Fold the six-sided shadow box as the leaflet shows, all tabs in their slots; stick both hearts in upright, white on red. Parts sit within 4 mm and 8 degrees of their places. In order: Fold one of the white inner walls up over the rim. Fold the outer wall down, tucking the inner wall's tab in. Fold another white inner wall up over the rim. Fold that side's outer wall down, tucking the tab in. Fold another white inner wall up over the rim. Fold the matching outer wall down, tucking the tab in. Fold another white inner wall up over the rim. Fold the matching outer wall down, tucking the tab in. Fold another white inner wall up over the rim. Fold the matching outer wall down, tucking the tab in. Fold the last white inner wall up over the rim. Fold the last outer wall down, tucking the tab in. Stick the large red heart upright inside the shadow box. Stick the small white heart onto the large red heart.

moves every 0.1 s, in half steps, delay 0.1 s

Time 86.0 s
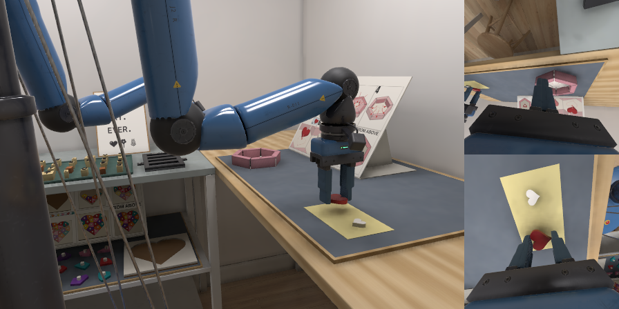C514 R552567420500600500404500472039e476523396 L482554513557582493513500599000e394521461

R470478599500532500500
R465494614500536500500
R461500620502536501500
R461502620502536501500
R461502620502538501500
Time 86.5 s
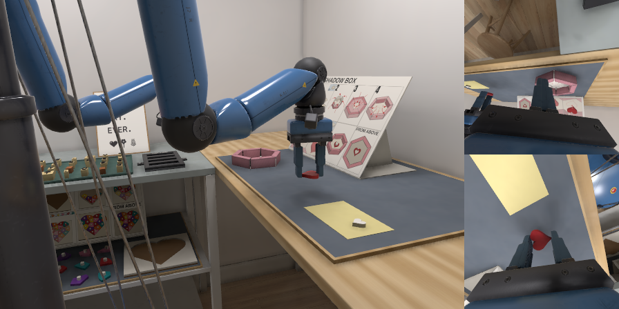C514 R542563451501600499400501505039e482523401 L482554513557582493513500599000e394521461

R461502620502538501500
R461502620502536501500
R461502620502536501500
R461500620502538501500
R462500622503538499500
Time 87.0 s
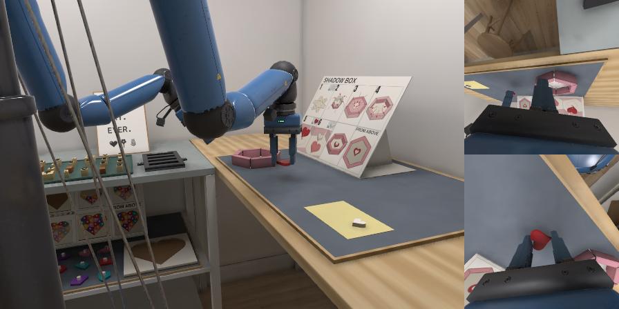C514 R531564484500600499408501540039e489519418 L482554513557582493513500599000e394521461

R461502620503538499500
R461502620502538501500
R461500620502536501500
R461500620502536501500
R470502599503528499500
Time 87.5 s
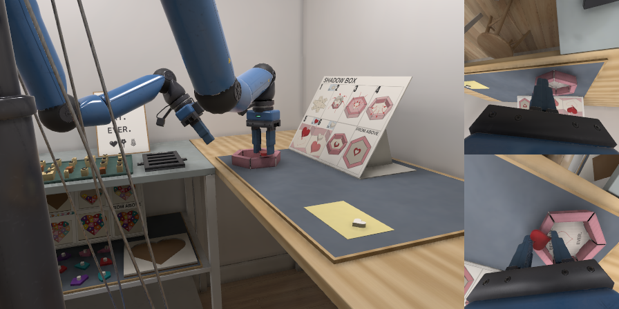C514 R522564514500600499425501566039e492511438 L482554513557582493513500599000e394521461

R481504561503514499500
R491506530
hold
hold
hold
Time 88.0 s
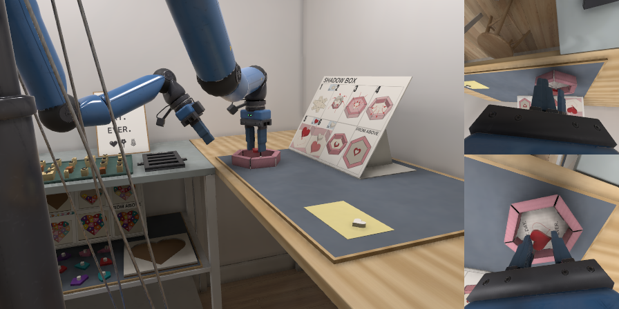C514 R518565526500600500432500573039e493502450 L482554513557582493513500599000e394521461

hold
R497516501
R497532501
R500536500
R501532498
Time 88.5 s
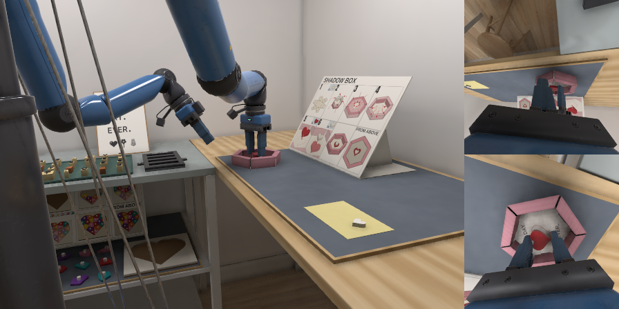C514 R518571526500600500432500573039e493502451 L482554513557582493513500599000e394521461

R501522498
R500514500
hold
hold
R498500499500500500510
R498500499500500500508
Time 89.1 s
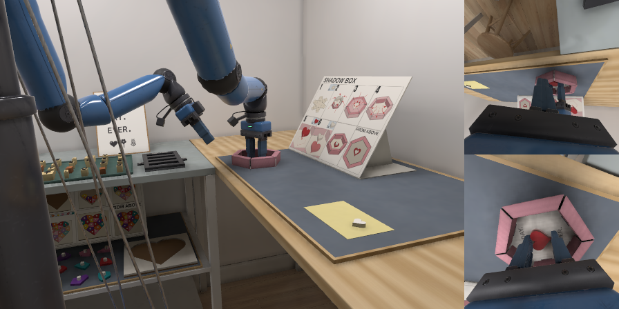C514 R518574526500600500432500573039e493502451 L482554513557582493513500599000e394521461

hold
R500500500
hold
hold
hold
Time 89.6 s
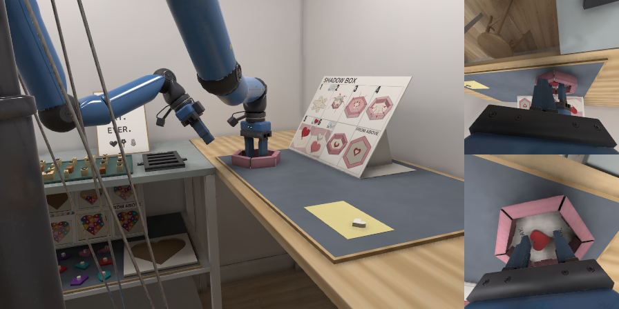C514 R518574526500600500432500573047e493502451 L482554513557582493513500599000e394521461

R500490500
R500482500
R498486499
hold
R500500500
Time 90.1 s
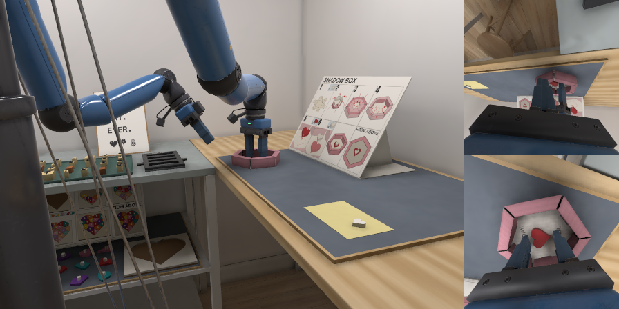C514 R518572526500600500432500573047e493502451 L482554513557582493513500599000e394521461

hold
R500500500500500500460
R500500500500500500460
R500498500500500500460
R500498500500500500460
hold
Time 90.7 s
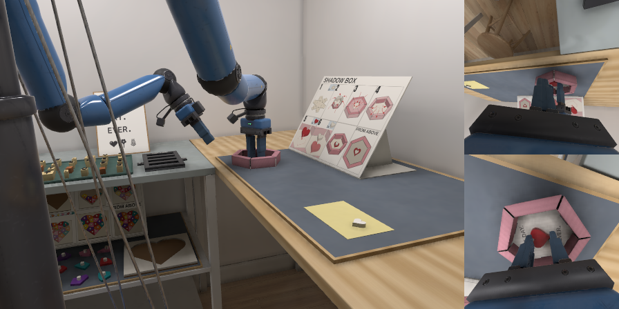C514 R518572526500600500432500573026e493502451 L482554513557582493513500599000e394521461

hold
hold
R500504500
R502506501
R502508501
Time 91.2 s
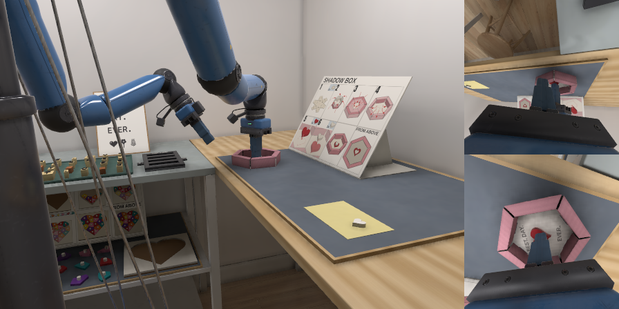C514 R518573526500600500432500573000e493502451 L482554513557582493513500599000e394521461

R500508500
hold
R500510500
hold
hold
R501472494500500500540
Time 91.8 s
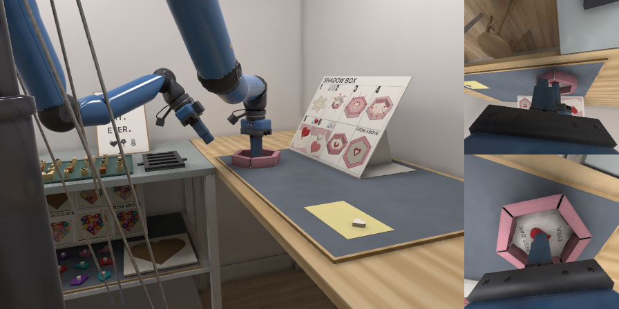C514 R518573526500600500432500573000e493501452 L482554513557582493513500599000e394521461

R506440483500496500500
R519450443500486500500
R531478400500476500500
R538494378499470502500
R539498376499468502500
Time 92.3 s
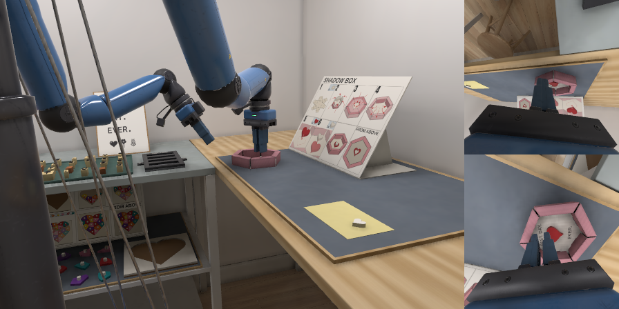C514 R522564515500600500425500566019e492510440 L482554514557582492513500599000e394521461

R541502377498470499500
R540502379498470499500
R539500380498468499500 L499500502
R538500378498470499500
R539500376497470501500
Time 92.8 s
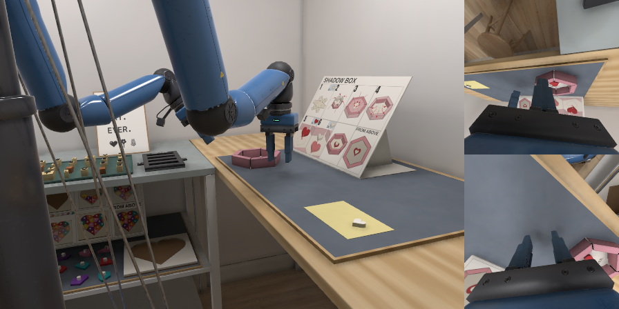C514 R534564478500600501408500539040e487521412 L482554514557582493513500599000e394521461

R540500379497470501500
R540500379498470499500
R538500378498468499500
R538500378498468499500
R538498378498470499500
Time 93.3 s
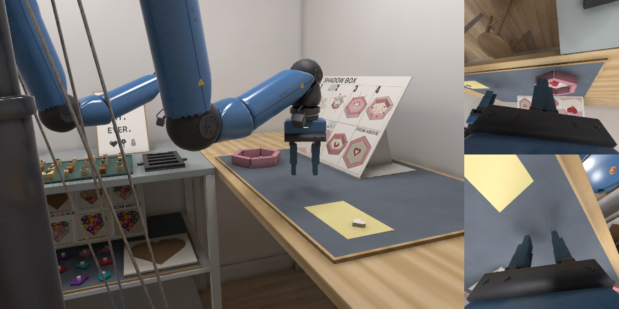C514 R544564445500600500401500510040e480523399 L482554513557582493513500599000e394521461

R541498377498470499500
R541500377498470499500
R540500379498470499500
R538504382498470499500
R530522406497476501500
